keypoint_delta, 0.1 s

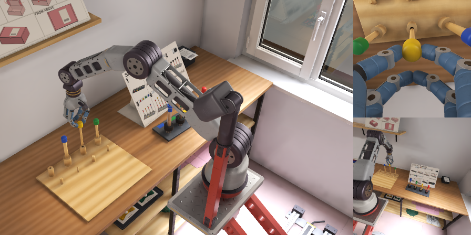R -359 1223 1363, 0 100 0, -70 0 -71, 18, tips 18 -17 146, 18 17 146, -18 7 142, -18 -5 142. Base. Camera 1425, 4 65 76, 100 -6 0

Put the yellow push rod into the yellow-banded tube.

R519490505489500489509500510t500516493i500476489m500489495r500511494 B500500500
